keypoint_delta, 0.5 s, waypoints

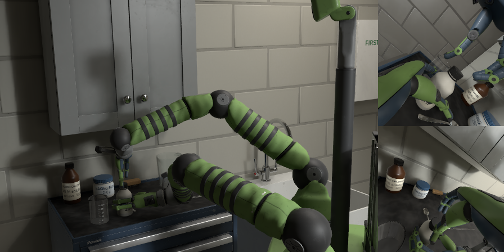R -269 520 1581, -5 98 22, -1 -22 98, 61, tips 16 3 145, 23 79 144, 6 80 144. L -280 615 1613, -78 24 58, 60 0 80, 66, tips 15 1 145, 23 -79 144, 6 -80 144. Camera 664, -1 20 98, 100 3 0

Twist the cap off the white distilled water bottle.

R493492519486493475540517460t500499500i500500500m500500500 L500500500485500480515500520t500478503i499514497m500509498
